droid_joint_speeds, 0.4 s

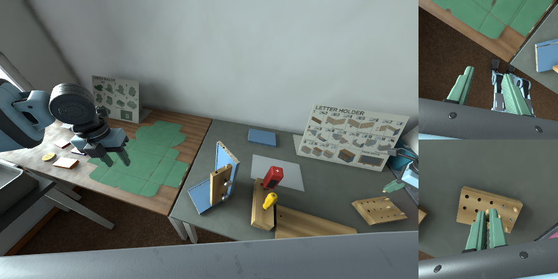R joints 100 80 -115 57 106 -66 -60, 346 -733 896, 0 -1 -100, 54 -84 1, 6. L joints 119 57 -104 117 97 -86 59, 406 272 1058, 0 1 -100, 0 -100 -1, 44. Torso joints 495. Base. Head -3 45. Camera 125 -4 1422, 71 -4 -70, -5 -100 0

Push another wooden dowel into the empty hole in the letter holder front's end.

[0.43, 0.11, 0.34, 0.35, -0.45, -0.64, 0.34, 1.00, 0.00, 0.00, 0.00, 0.00, 0.00, 0.00, 0.00, 0.60, 0.000, 0.000, 0.000, 0.000, 0.00, 0.00]
